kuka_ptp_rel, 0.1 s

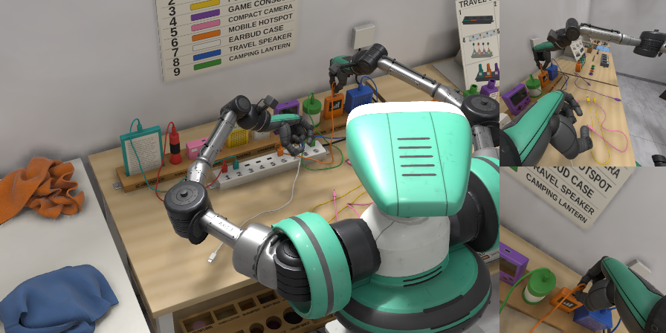R joints 96 39 -83 62 66 -50 32, 754 -262 134, 16 5 -99, 99 -2 16, 0, tips 15 37 124, 17 54 126, 6 45 63, -10 43 56, -22 41 51. L joints 90 30 -78 77 129 -67 -8, 501 -35 169, -60 -36 -71, -50 87 -1, 10, tips 17 -29 106, 17 -65 108, 7 -43 74, -10 -40 66, -22 -39 60. Torso joints 200. Base. Camera -654 649 1324, 67 -31 -67, -41 -91 1

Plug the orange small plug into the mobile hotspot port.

R: PTP_REL {A1 -0.09, A2 0.24, A3 -0.22, A4 0.69, A5 -0.98, A6 -0.04, A7 1.42}
R: GRIP(0.2)
